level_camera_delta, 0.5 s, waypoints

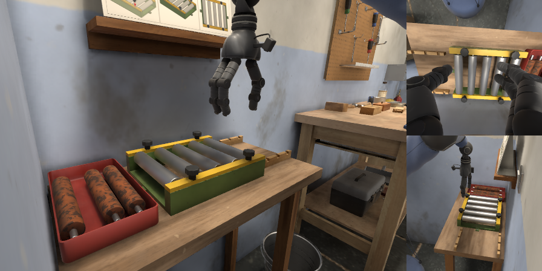R 94 73 556, 0 100 0, -79 0 -62, 95, tips 0 -60 177, 15 58 178, -15 58 178. Base. Camera 298, 1 27 96, 100 -2 0

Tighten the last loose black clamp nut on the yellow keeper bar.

done
